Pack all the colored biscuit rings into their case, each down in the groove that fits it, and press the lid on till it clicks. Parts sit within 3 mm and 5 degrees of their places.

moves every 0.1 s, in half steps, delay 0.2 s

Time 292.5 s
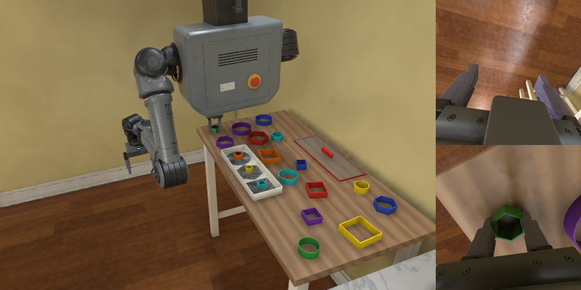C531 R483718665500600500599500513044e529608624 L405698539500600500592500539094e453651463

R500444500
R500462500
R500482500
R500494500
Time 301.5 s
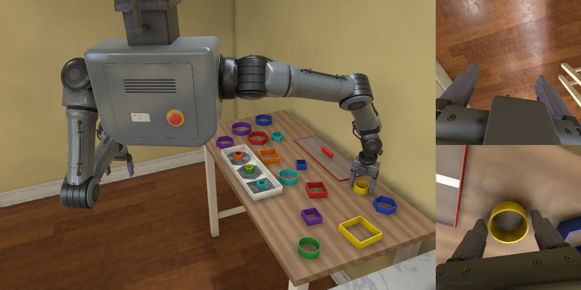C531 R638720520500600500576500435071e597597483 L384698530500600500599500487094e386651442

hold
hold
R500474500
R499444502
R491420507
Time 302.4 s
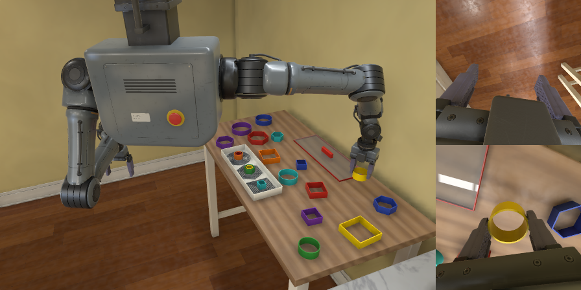C531 R633703522501600501576500435057e601587474 L384698530500600500599500487094e386651442

R403502557e496500526
R404504553e495502535
R404502553e493506540
R404502553
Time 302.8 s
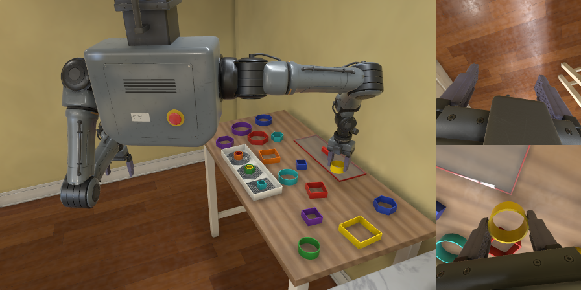C531 R612702534500600500576500435057e601586476 L384698530500600500599500487094e386651442

R406502554
R406504554
R404502553
R404502553
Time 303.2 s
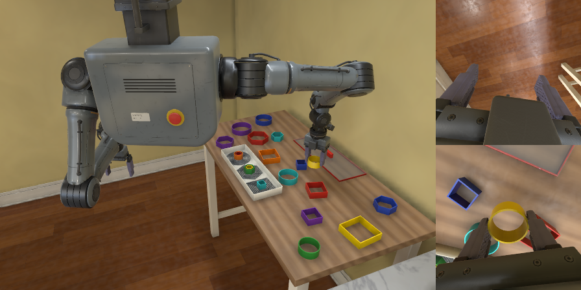C531 R591702546500600500576500435057e598588485 L384698530500600500599500487094e386651442

R406502554e472512566
R404502553
R406502554
R404502553
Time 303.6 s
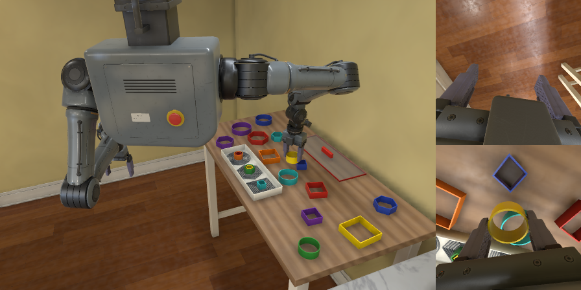C531 R569703558500600500576500435057e593591499 L384698530500600500599500487094e386651442

R404502553
R406502554
R406504554
R406506554
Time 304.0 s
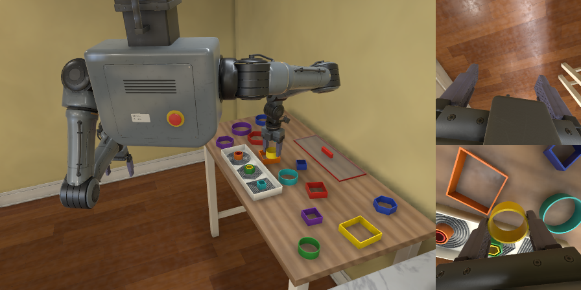C531 R548703569500600500576500435057e583595514 L384698530500600500599500487094e386651442

R406510554e424512563
R407514552
R410516551
R427514540
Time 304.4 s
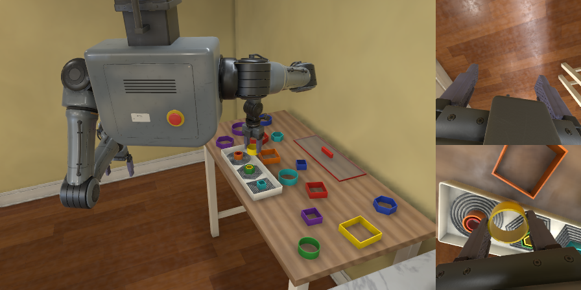C531 R527705581500600500576500435057e568599529 L384698530500600500599500487094e386651442

R451510528
R478506513
R494502504
hold
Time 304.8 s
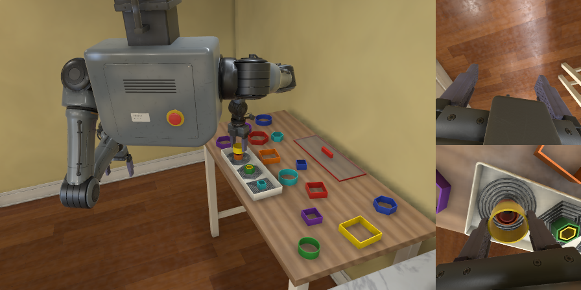C531 R512708589500600500576500435057e551603537 L384698530500600500599500487094e386651442

hold
R500518500
R501536498
R499540497
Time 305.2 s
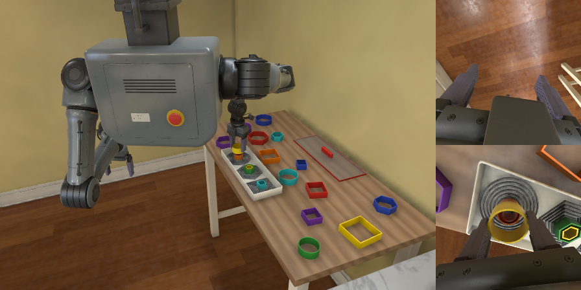C531 R512708589500600500576500435057e550603538 L384698530500600500599500487094e386651442

R500536500
R500528500
R501520498500500500510
R500512500500500500509
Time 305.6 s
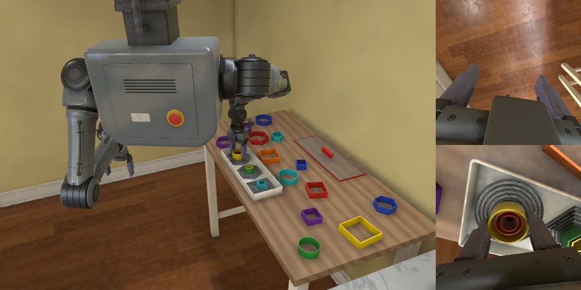C531 R512717589500600500576500435057e547608537 L384698530500600500599500487094e386651442

hold
hold
hold
hold
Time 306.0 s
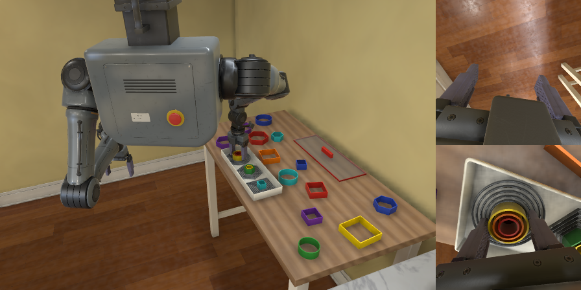C531 R512719589500600500576500435067e546609537 L384698530500600500599500487094e386651442

hold
hold
R502476501
R504452500
R519436496500496500500
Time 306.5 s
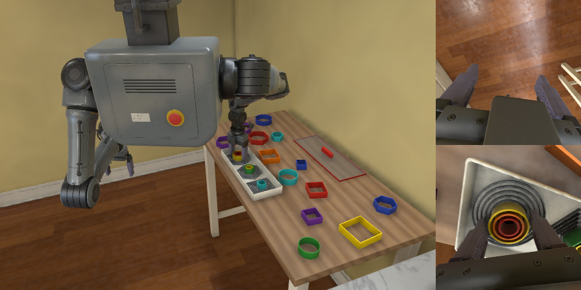C531 R512719589500600500576500435066e546609537 L384698530500600500599500487094e386651442

R537436487500492500491
R564460478500484500500
R586490471500478500500
R594504468498476499500
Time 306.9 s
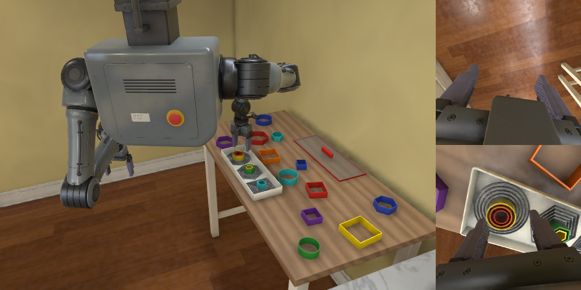C531 R518705587500600501579500439066e555602536 L384698530500600500599500487094e386651442

R593504470500474500500e557480464
R595504470500474500500e556474460
R597504467500476500500
R594506468500474500500
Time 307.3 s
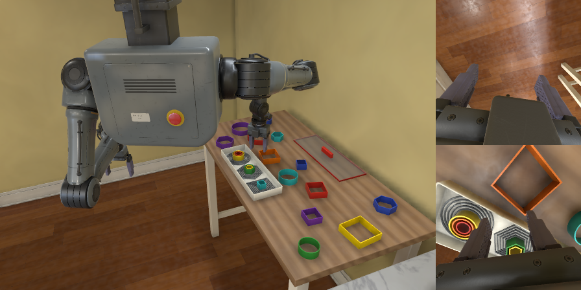C531 R539706581500600500589500455057e569598528 L384698530500600500599500487094e386651442

R593508470500472500500
R596510468500474500500
R594512468500478500500
R591514469500480500500
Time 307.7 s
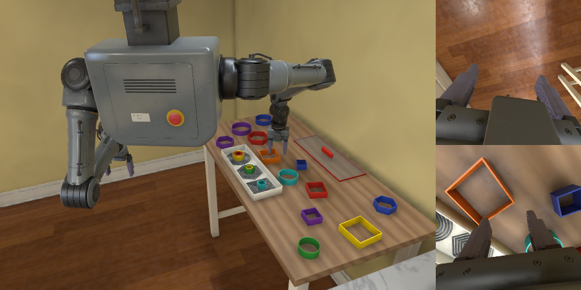C531 R563707573500600501597500476057e582594516 L384698530500600500599500487094e386651442

R586516471500480500500
R571514478500484500500
R549510485500488500500
R524504492
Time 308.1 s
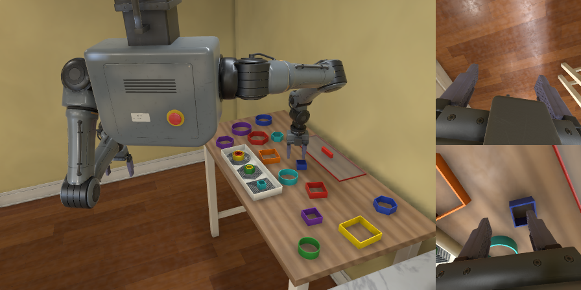C531 R580710567500600500599500489057e586593511 L384698530500600500599500487094e386651442

hold
hold
hold
hold
R499518502
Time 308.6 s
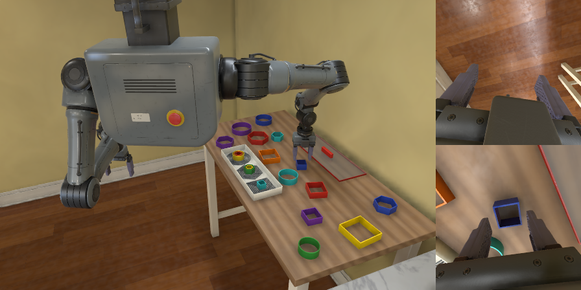C531 R585711565500600500600500493057e587593509 L384698530500600500599500487094e386651442

R499534502
R498538499
R500534500500500500483
R502520501
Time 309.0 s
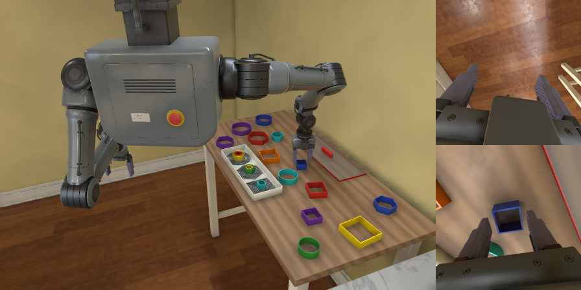C531 R585716566500600500600500493057e586595510 L384698530500600500599500487094e386651442

R499508502
R500502500
hold
hold
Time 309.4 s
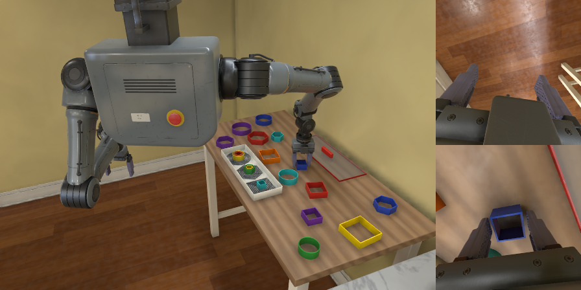C531 R585720566500600500600500493050e584599512 L384698530500600500599500487094e386651442

hold
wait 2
R500476500
R498450499
R494426498e525450484
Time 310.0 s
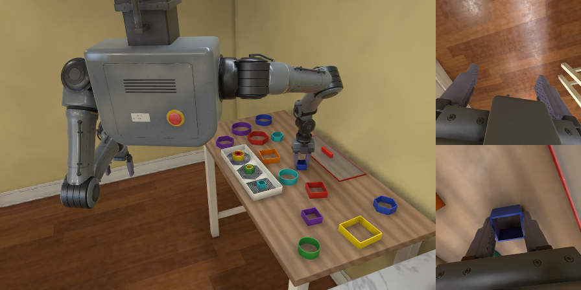C531 R585719565500600500600500493043e584599511 L384698530500600500599500487094e386651442

R484418487498498499500e527446474
R457444468498490499500
R431478450499482502500
R418498440499480502500
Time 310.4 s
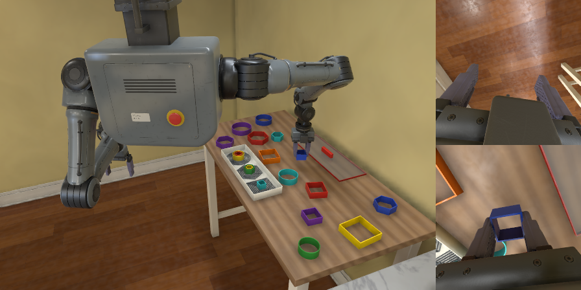C531 R582703564501600501600499495043e590589507 L384698531500600500599500487094e386651442

R418504440500480500500
R418508440500480500500
R418510440499480502500
R418512440497480501500
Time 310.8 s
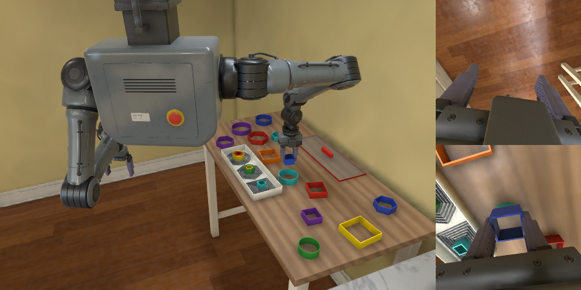C531 R564703551501600501599499510043e593587500 L384698530500600500599500487094e386651442

R419512443500482500500e493510512
R421516444500484500500e490510520
R425516445499484502500e482520523
R440514455499486502500
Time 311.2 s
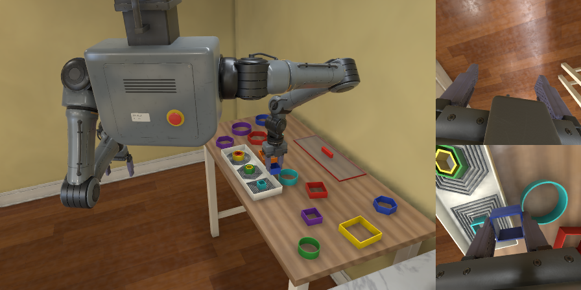C531 R546705537500600500597500525043e593589501 L384698530500600500599500487094e386651442

R458510469500490500500
R478506485
hold
hold
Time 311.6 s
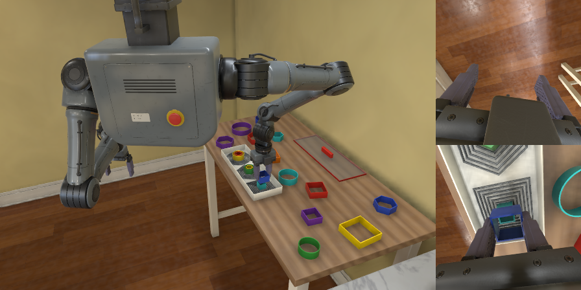C531 R534708528500600500594500534043e590593505 L384698530500600500599500487094e386651442

R502498501
R500502500
R500518500
R500534500
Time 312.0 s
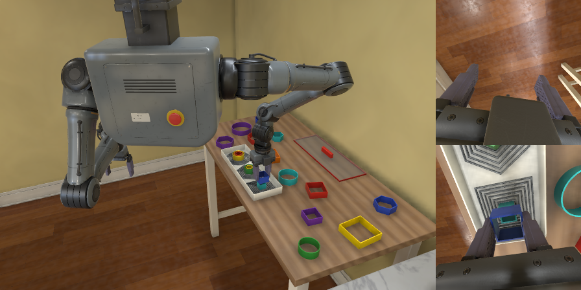C531 R534708528500600500594500533043e589594505 L384698530500600500599500487094e386651442

R500538500
R499534502
R500526500
R500520500500500500510
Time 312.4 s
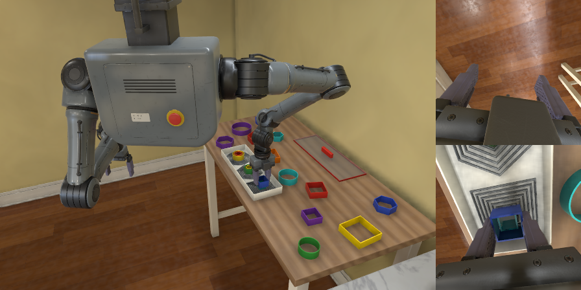C531 R534715528500600500594500534043e588597506 L384698530500600500599500487094e386651442

R500512500500500500509
hold
hold
hold
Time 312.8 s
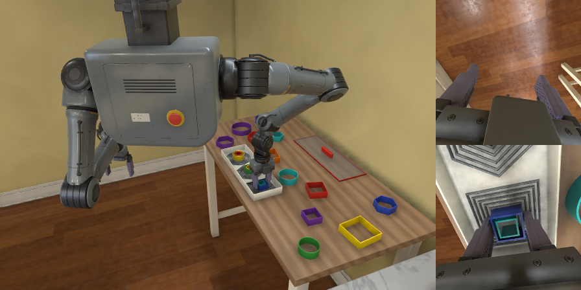C531 R534719529500600500594500534053e587599507 L384698530500600500599500487094e386651442

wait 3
R500476500
R503452497
R517438483
R529438464500502500519
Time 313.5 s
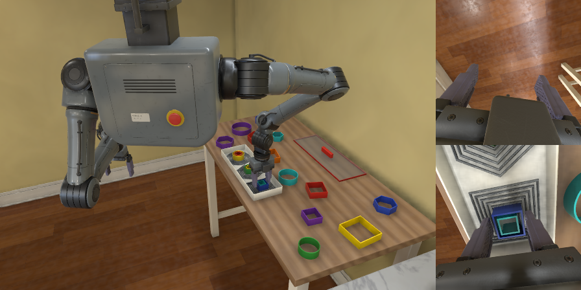C531 R534715529500600500594500534052e587598507 L384698530500600500599500487094e386651442

R545462444
R557492430498504499500
R560506422
R563506421500504500500
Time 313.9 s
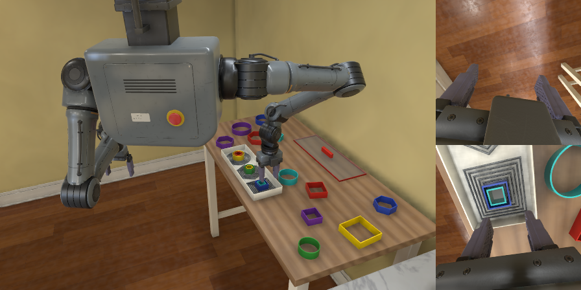C531 R542705519500600500595500532059e595591495 L384698530500600500599500487094e386651442

R564506422500506500500
R564508424500506500500
R561512425500504500500
R561514425500504500500
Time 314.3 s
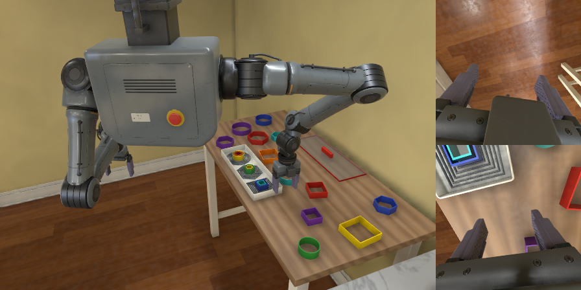C531 R556706502500600500596500528071e601586472 L384698530500600500599500487094e386651442

R561514425
R560514429500502500500
R547514445500504500500
R532510463e498484484
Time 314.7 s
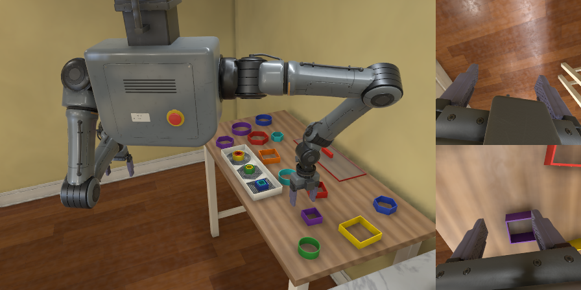C531 R570709486500600500597500526071e601580452 L384698530500600500599500487094e386651442

R514504482e501490498
R504502495
hold
hold
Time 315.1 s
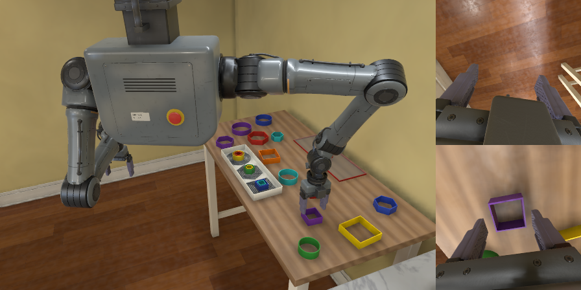C531 R576711479500600500597500525071e600577447 L384698530500600500599500487094e386650442

R500516500
R500534500
R499538502
R499532502500500500483
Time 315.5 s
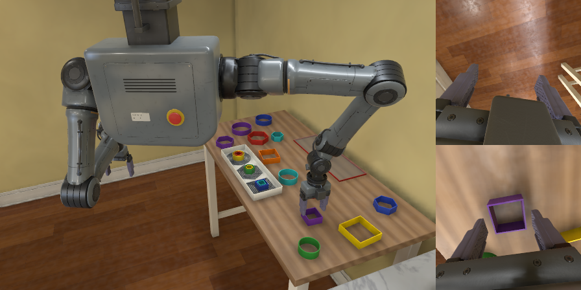C531 R576714479500600500597500525071e600578448 L384698530500600500599500487094e386650442

R500520500
R500508500
R501502498
hold
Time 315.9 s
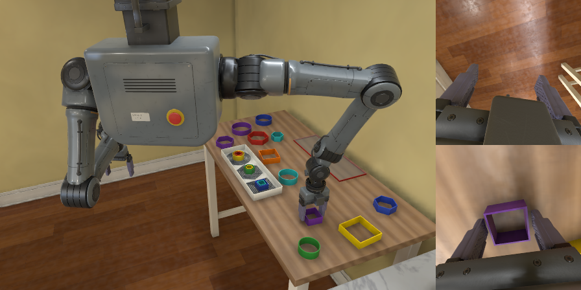C531 R576720479500600500597500525071e601582455 L384698530500600500599500487094e386650442

R500500500
hold
hold
hold
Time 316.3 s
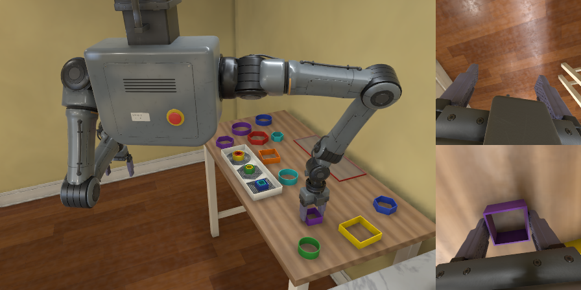C531 R576720479500600500597500525058e601582455 L384698530500600500599500487094e386650442

R500476500
R499448502500500500497
R495426507500500500497
R485418518500500500497
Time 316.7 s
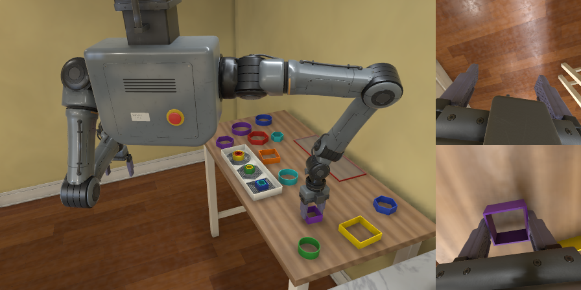C531 R576716479500600500597500525057e601581453 L384698531500600500599500487094e386650442

R464444544500498500497
R444478568500496500500
R432498581500496500500
R432504583500496500500
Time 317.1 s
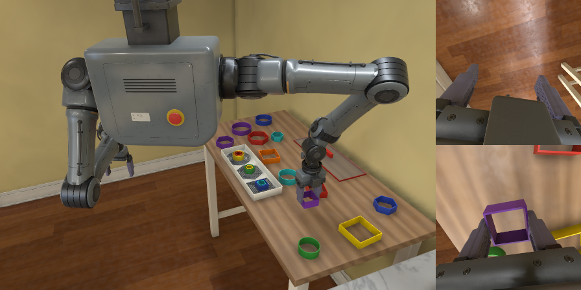C531 R570702485500600500597500526057e600574444 L384698530500600500599500487094e386650442

R435506580500494500500
R435508580500494500500
R435510580500496500500
R435512580500496500500
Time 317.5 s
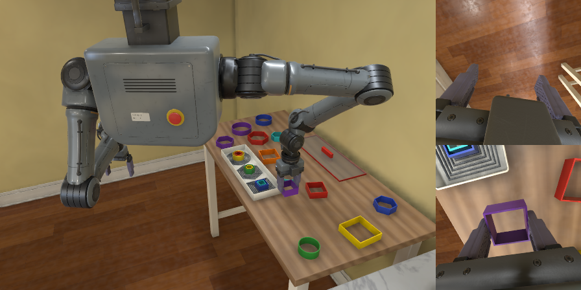C531 R555703503500600500596500529057e602585464 L384698530500600500599500487094e386650442

R436516578500496500500
R438518572500496500500
R450514558
R468510539500498500500
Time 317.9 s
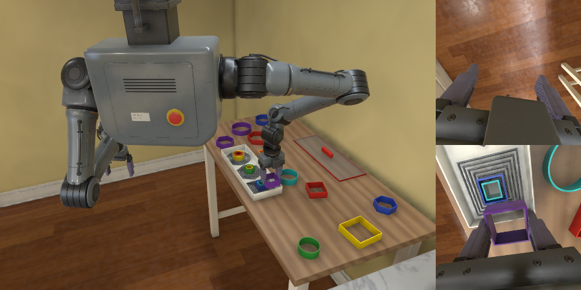C531 R540706521500600500595500532057e596595488 L384698530500600500599500487094e386650442

R486504520
R495500507
R500500500
hold
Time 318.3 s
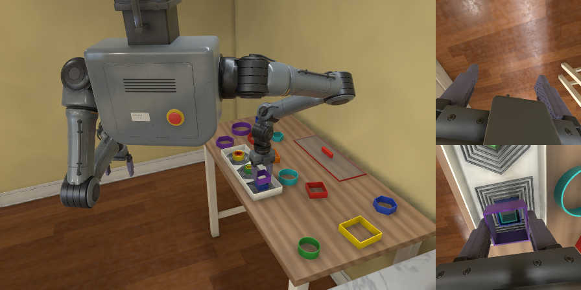C531 R534708529500600500594500534057e591600499 L384698530500600500599500487094e386650442

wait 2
R500518500
R500534500
R498538499
R500536500
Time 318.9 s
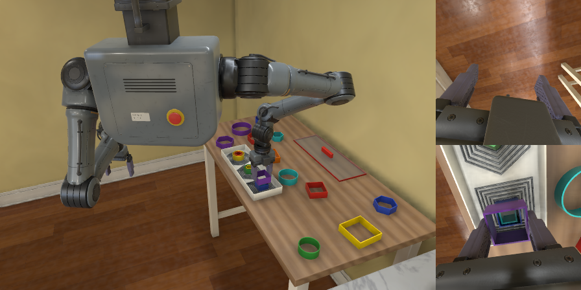C531 R534710529500600500594500533057e590600499 L384698530500600500599500487094e386650442

R500528500
R500520500500500500510
R501512498500500500509
hold
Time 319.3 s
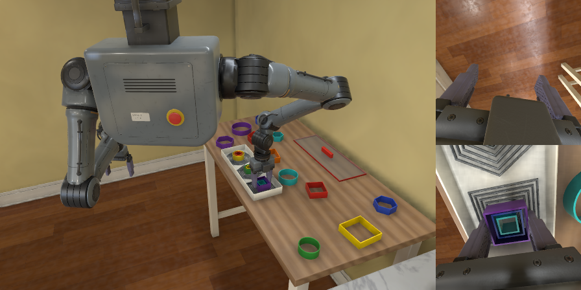C531 R534717528500600500594500533057e588604500 L384698530500600500599500487094e386650442

hold
hold
hold
hold
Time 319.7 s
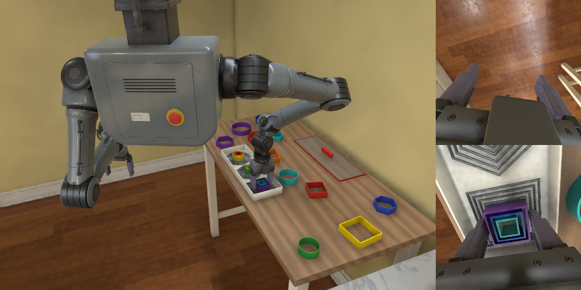C531 R534719528500600500594500533066e588605500 L384698530500600500599500487094e386650442

hold
R501476503
R504450500
R526438495500502500500
R551440490500508500519
R577464485500512500500
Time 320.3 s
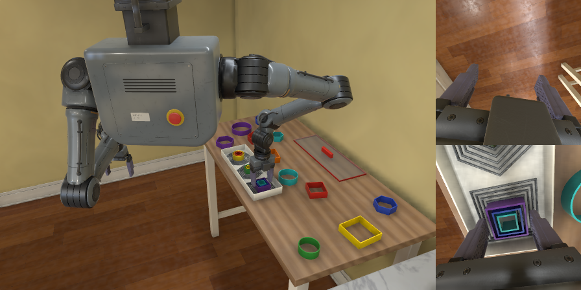C531 R534713528500600500594500533066e590602499 L384698530500600500599500487094e386650442

R593492482500514500500
R600506481500516500500
R600510479500518500500
R600512479500518500500
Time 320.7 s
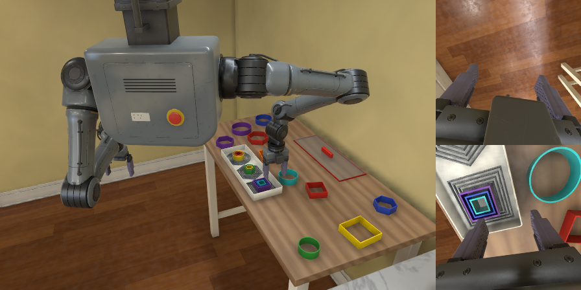C531 R550705525500600500597500526076e597594486 L384698530500600500599500487094e386651442

R600514481500516500500
R598516480500514500500
R593516482500514500500
R576514486500512500500
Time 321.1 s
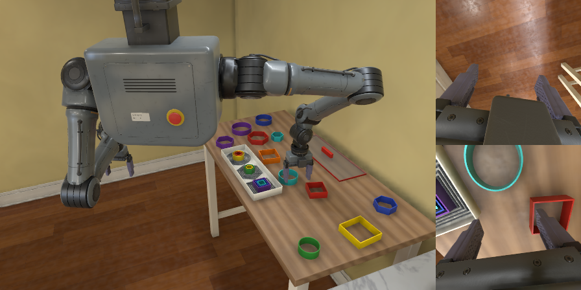C531 R573708521500600500599500513085e601588473 L384698530500600500599500487094e386650442

R553510490500508500500
R526504495
hold
hold
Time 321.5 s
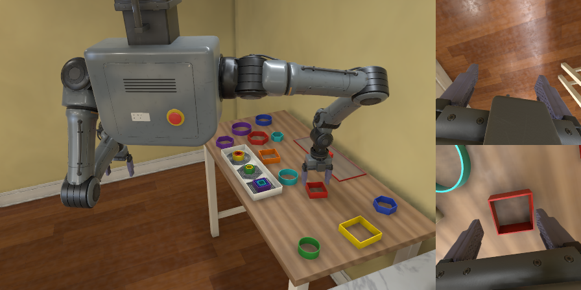C531 R589711518500600500600500504085e601587468 L384698530500600500599500487094e386650442

hold
hold
R499518502
R499536502
R500538500
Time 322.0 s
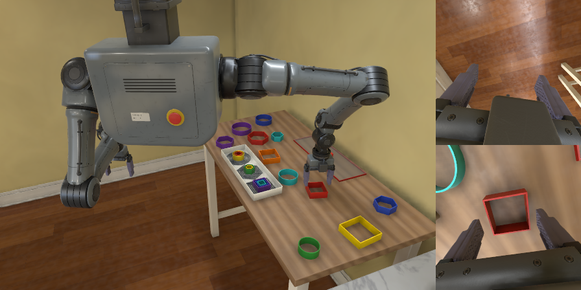C531 R590711518500600500600500504085e601587468 L384698530500600500599500487094e386650442

R500532500500502500483
R501520498
R500510500
hold
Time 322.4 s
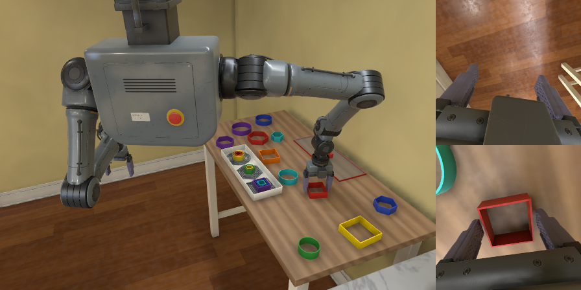C531 R590719518500600500600500503085e600591472 L384698530500600500599500487094e386650442

hold
hold
R500500500501500498496
hold
R500500500
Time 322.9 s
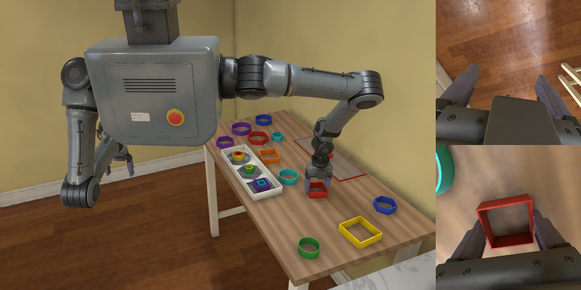C531 R590720518500600500600500503071e600591473 L384698530500600500599500487094e386650442

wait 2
R500474500
R497444501
R488424504499498502500
R470418506497496501500
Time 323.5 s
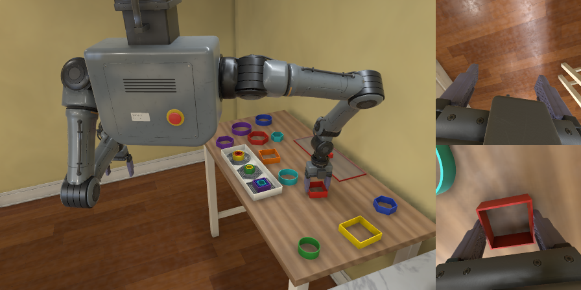C531 R590718518500600500600500503071e600590471 L384698530500600500599500487094e386651442

R436446512498490499500
R405484517500484500500
R391504522500482500500e494524554
R391510520500482500500e489528567
